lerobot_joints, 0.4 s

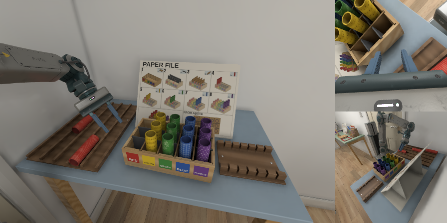R joints -43 6 -28 105 -31 87 -31, 436 -10 108, -9 -60 -79, -81 51 -30, 44. Torso joints 230. Camera 94 -320 427, 80 26 -54, 30 -95 -1
{"j1.pos": -43.1, "j2.pos": 5.9, "j3.pos": -27.7, "j4.pos": 104.7, "j5.pos": -31.3, "j6.pos": 87.1, "j7.pos": -30.9, "grip.pos": 40, "t1.pos": 230.3}

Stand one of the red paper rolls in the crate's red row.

{"j1.pos": -44.2, "j2.pos": -9.1, "j3.pos": -25.0, "j4.pos": 115.7, "j5.pos": -18.3, "j6.pos": 76.0, "j7.pos": -2.7, "grip.pos": 40, "t1.pos": 230.3}
